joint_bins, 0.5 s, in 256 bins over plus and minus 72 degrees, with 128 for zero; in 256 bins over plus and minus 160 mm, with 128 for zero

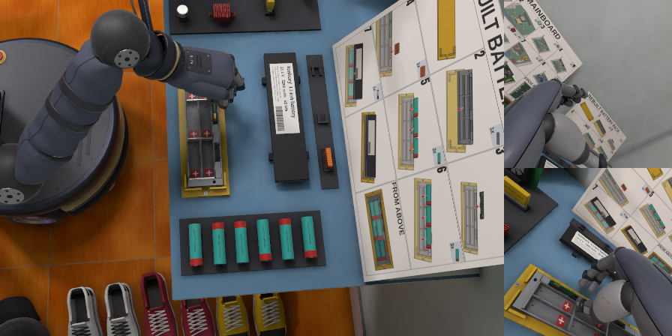R joints 25 17 -16 119 13 -98 21, 538 -184 48, 7 1 -100, 100 4 7, 13, tips 15 33 124, 23 61 126, 6 61 125, -10 41 65, -21 40 59. L joints 49 42 -40 140 12 -63 145, 503 58 348, 46 -89 6, -89 -45 3, 96, tips 15 12 123, 21 -106 124, 4 -106 125, -13 -107 122, -28 -104 102. Torso joints 603. Base. Camera 538 -544 808, 7 28 -96, 100 -3 7

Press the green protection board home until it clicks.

128 128 128 128 128 128 128 10 128 131 128 128 122 128 128 125 128 128 127 129 128 127 129 128 128 128 128 128 128 128 255 128 128 128 128 128 128 128 128 128 128 128 128 128 128 128 128 128 128 128
